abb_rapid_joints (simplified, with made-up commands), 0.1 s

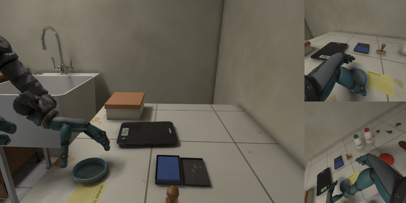R joints 35 82 -11 111 -88 66 -95, 464 -277 281, 27 77 -57, 78 -52 -33, 96, tips 15 -12 123, 21 106 124, 4 106 125, -13 107 122, -28 104 102. L joints 33 5 -60 102 -17 -83 106, 495 -77 61, 43 -47 -77, -82 -56 -12, 96, tips 15 12 123, 21 -106 124, 4 -106 125, -13 -107 122, -28 -104 102. Torso joints 669. Camera 711 -498 372, -7 94 -34, 100 7 -1
T_ROB_R: MoveAbsJ [35.2,82.5,-11.0,110.5,-87.8,66.0,-95.4], v10, fine, tool0;
T_ROB_R: g_MoveTo 96.0;
T_ROB_R: Set_thumb [14.9,-12.0,123.1];
T_ROB_R: Set_index [21.1,105.6,124.2];
T_ROB_R: Set_middle [3.9,106.3,125.3];
T_ROB_R: Set_ring [-12.6,106.7,121.6];
T_ROB_R: Set_little [-28.2,104.3,102.2];
T_ROB_L: MoveAbsJ [33.1,4.7,-59.6,101.5,-17.1,-82.9,106.3], v10, fine, tool0;
T_ROB_L: g_MoveTo 96.0;
T_ROB_L: Set_thumb [15.0,12.0,123.1];
T_ROB_L: Set_index [21.1,-105.7,124.2];
T_ROB_L: Set_middle [4.0,-106.2,125.3];
T_ROB_L: Set_ring [-12.6,-106.9,121.5];
T_ROB_L: Set_little [-28.2,-104.4,102.2];
Set_torso [669.4];

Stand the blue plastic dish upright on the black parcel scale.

T_ROB_L: MoveAbsJ [32.2,3.7,-60.3,96.7,-18.8,-78.9,108.3], v200, fine, tool0;
